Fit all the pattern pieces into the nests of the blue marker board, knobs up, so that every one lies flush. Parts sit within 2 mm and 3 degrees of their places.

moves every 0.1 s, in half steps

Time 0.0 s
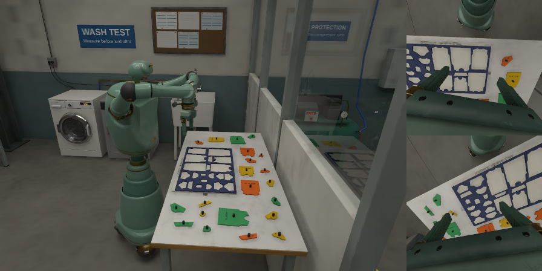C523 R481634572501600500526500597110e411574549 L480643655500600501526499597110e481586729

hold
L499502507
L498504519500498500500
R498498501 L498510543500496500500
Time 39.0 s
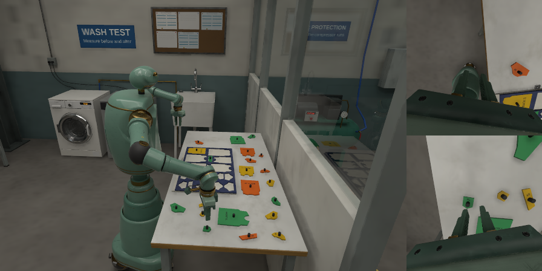C523 R506700471501600501479499598025e438617470 L453683725500600500590500456026e384613742

R498528475
R500522493
R500514500
R500508500
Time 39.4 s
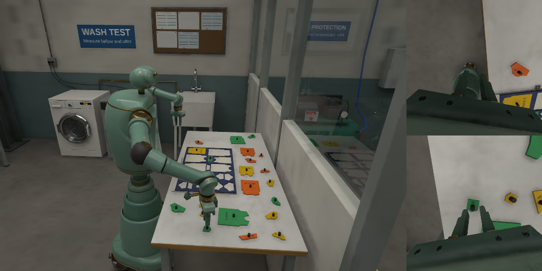C523 R506704470501600501479499598025e439618471 L453683725500600500590500456026e384613742

hold
hold
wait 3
R501500502
hold
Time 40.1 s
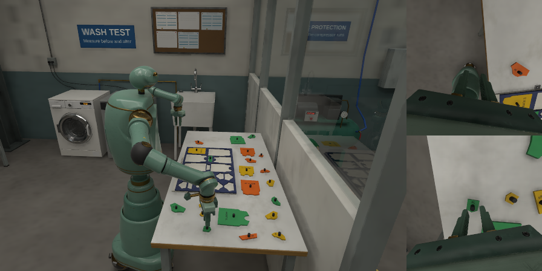C523 R506704470501600501479499598025e439618471 L453683725500600500590500456026e384613742

hold
hold
R501500497
R504502495
R504506495
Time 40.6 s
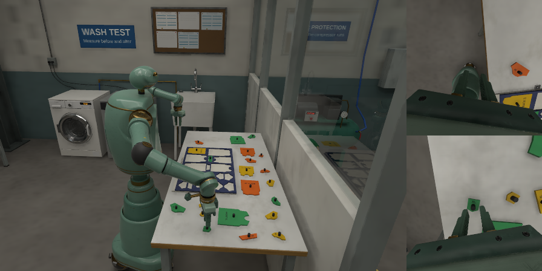C523 R507705469501600501479499598025e440618471 L453683725500600500590500456026e384613742

R502512496
R501520497
R500524500
R500520500
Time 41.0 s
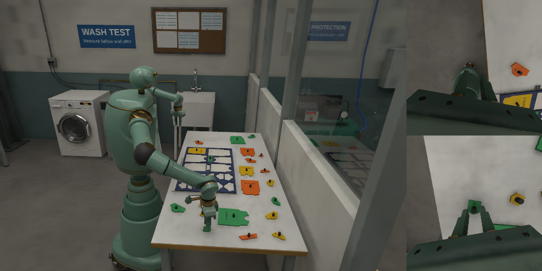C523 R507709469501600501479499598025e442619471 L453683725500600500590500456026e384613742

R500514500
hold
hold
hold
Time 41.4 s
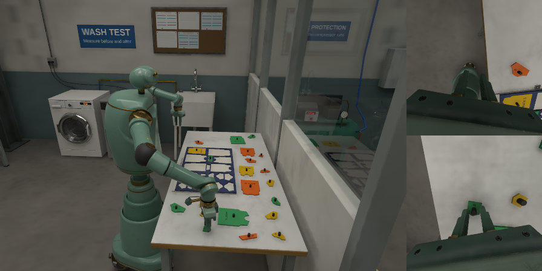C523 R507711469501600501479499598025e443620472 L453683725500600500590500456026e384613742

R500500500500500500474
hold
hold
hold
R500492500
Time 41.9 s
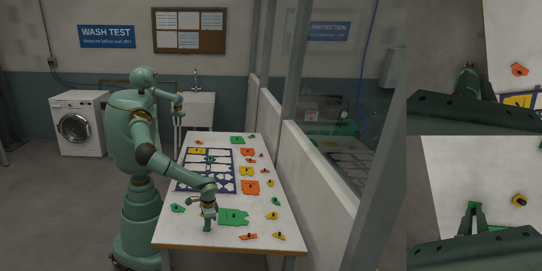C523 R507711469501600501479499598011e443620472 L453683725500600500590500456026e384613742

R500478500
R498462504500496500500
R498450511500488500500
R500446529500470500500
